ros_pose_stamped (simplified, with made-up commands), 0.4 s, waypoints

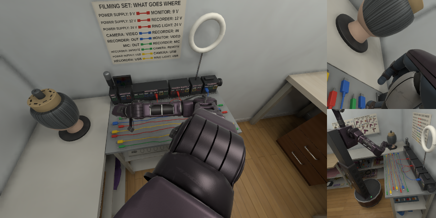R 485 -286 131, 33 -18 -92, 92 29 27, 17, tips 13 18 104, 13 60 105, 5 36 62, -8 34 55, -18 33 50. Base. Head -59 52. Camera 88 -67 697, 31 -53 -79, -86 -51 0
pose: {position: {x: 0.4849, y: -0.2856, z: 0.1307}, orientation: {x: 0.595, y: 0.780, z: 0.028, w: 0.192}}
gripper: {position: 0.0172}
thumb: {thumb_x: 0.0126, thumb_y: 0.0184, thumb_z: 0.1041}
index: {index_x: 0.0129, index_y: 0.0601, index_z: 0.1050}
middle: {middle_x: 0.0055, middle_y: 0.0361, middle_z: 0.0618}
ring: {ring_x: -0.0081, ring_y: 0.0337, ring_z: 0.0554}
little: {little_x: -0.0176, little_y: 0.0331, little_z: 0.0496}
base: {forward: 0.0000, left: 0.0000, turn_left: 0.000}
head: {pan: -1.038, tilt: 0.908}

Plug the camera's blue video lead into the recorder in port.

pose: {position: {x: 0.5228, y: -0.3419, z: 0.1179}, orientation: {x: 0.850, y: 0.461, z: 0.256, w: -0.017}}
gripper: {position: 0.0170}
thumb: {thumb_x: 0.0124, thumb_y: 0.0182, thumb_z: 0.1041}
index: {index_x: 0.0130, index_y: 0.0594, index_z: 0.1050}
middle: {middle_x: 0.0055, middle_y: 0.0362, middle_z: 0.0620}
ring: {ring_x: -0.0082, ring_y: 0.0337, ring_z: 0.0559}
little: {little_x: -0.0174, little_y: 0.0332, little_z: 0.0496}
base: {forward: 0.0000, left: -0.0002, turn_left: 0.000}
